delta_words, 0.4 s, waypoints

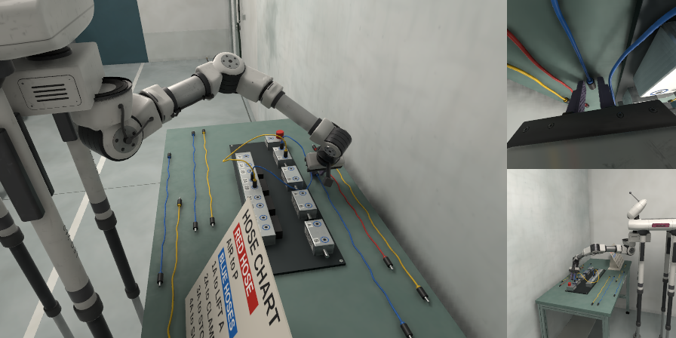R 201 632 939, -8 82 57, -99 1 -16, 22. Base. Camera 648, -1 55 84, 100 2 0

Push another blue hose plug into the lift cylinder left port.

R right 0 tipaway 0 close 22 B500500500
